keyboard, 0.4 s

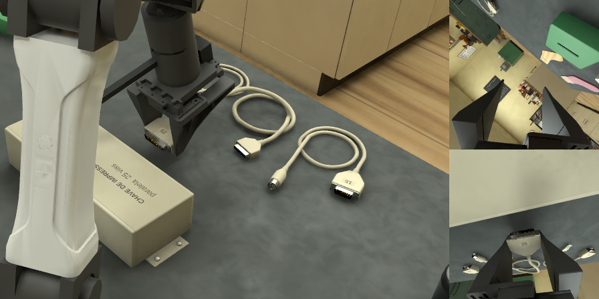R -29 545 700, 19 96 20, -72 -1 70, 53. L -291 444 1006, 82 37 44, -57 52 64, 75. Camera 574, 6 62 78, 100 -10 0

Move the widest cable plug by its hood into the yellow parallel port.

R> a8 w2 k1 j1 x10
